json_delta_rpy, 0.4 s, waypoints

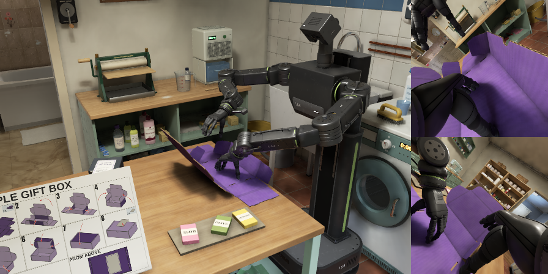R 562 -101 133, 39 15 -91, 85 32 42, 81, tips 13 -11 103, 18 89 104, 3 89 105, -11 90 103, -24 87 86. L 568 32 13, 1 -3 -100, -15 99 -3, 81, tips 13 10 103, 17 -89 104, 3 -89 105, -11 -90 102, -24 -88 86. Base. Camera 1286 1137 765, -44 -80 -41, -87 49 -3

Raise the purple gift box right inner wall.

{"right": {"position": {"x": -40.4, "y": -121.6, "z": -18.4}, "rotation": {"roll": -1.8, "pitch": 1.5, "yaw": 11.4}, "thumb": {"thumb_x": 0.2, "thumb_y": 0.8, "thumb_z": 0.3}, "middle": {"middle_x": 0.0, "middle_y": 0.5, "middle_z": 0.3}, "little": {"little_x": -0.1, "little_y": 0.9, "little_z": -0.3}}, "left": {"position": {"x": -2.6, "y": 0.9, "z": -10.1}, "rotation": {"roll": 1.4, "pitch": 0.8, "yaw": -0.6}, "grip": 0.89, "thumb": {"thumb_x": -0.8, "thumb_y": -3.4, "thumb_z": 0.3}, "index": {"index_x": 0.2, "index_y": -0.5, "index_z": -0.3}, "middle": {"middle_x": 3.0, "middle_y": 8.6, "middle_z": 2.1}, "ring": {"ring_x": 0.1, "ring_y": 0.0, "ring_z": 0.0}, "little": {"little_x": 0.8, "little_y": -0.2, "little_z": -0.1}}, "base": {"forward": 0.1, "left": 0.2, "turn_left": 0.1}}
